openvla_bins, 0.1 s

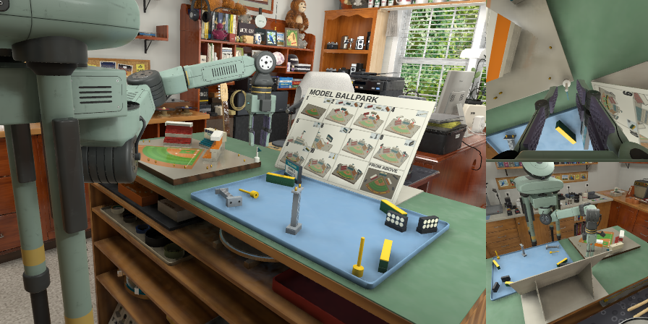R 49 -72 1186, -5 96 27, 93 -6 37, 33. Base. Camera 349, 5 -96 -27

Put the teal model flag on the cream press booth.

128 138 131 128 121 126 70 128 128 128
